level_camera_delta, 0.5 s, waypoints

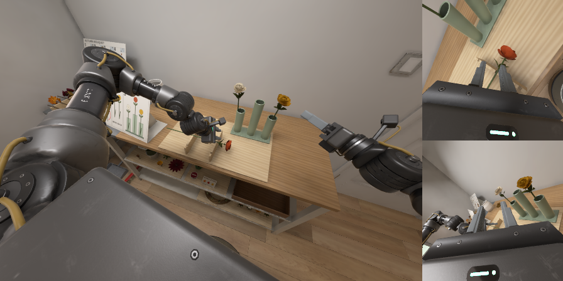R 301 276 340, -42 2 91, 78 51 36, 36. L 36 502 480, 49 74 46, -1 53 -85, 30. Camera 648, 0 75 66, 100 0 0

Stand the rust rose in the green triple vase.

R500500500500500500500 L455546517500510552500
